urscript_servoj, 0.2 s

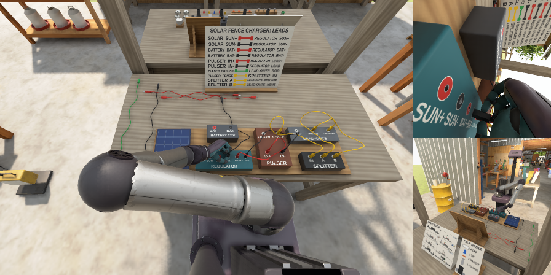R joints -87 63 -35 123 -25 43 82, 295 50 915, -28 -77 -57, 94 -34 0, 7, tips 14 30 107, 18 59 108, 7 45 63, -10 43 56, -22 42 51. Torso joints 775. Base. Head 0 62. Camera 6 156 1641, 47 0 -88, 0 -100 0
servoj([-1.5128, 1.1052, -0.6126, 2.1536, -0.4357, 0.7539, 1.4322])
rq_move(237)
set_thumb([0.014, 0.030, 0.107])
set_index([0.018, 0.059, 0.108])
set_middle([0.007, 0.045, 0.063])
set_ring([-0.010, 0.043, 0.056])
set_little([-0.022, 0.042, 0.051])
set_torso([0.775])
set_base([0.000, 0.000, 0.0000])
set_head([-0.0008, 1.0810])

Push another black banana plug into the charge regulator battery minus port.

servoj([-1.5148, 1.1010, -0.6141, 2.1578, -0.4368, 0.7548, 1.4312])
rq_move(213)
set_thumb([0.016, 0.026, 0.107])
set_index([0.016, 0.070, 0.108])
set_middle([0.007, 0.043, 0.070])
set_ring([-0.010, 0.042, 0.060])
set_little([-0.021, 0.040, 0.057])
set_base([0.000, 0.000, -0.0004])
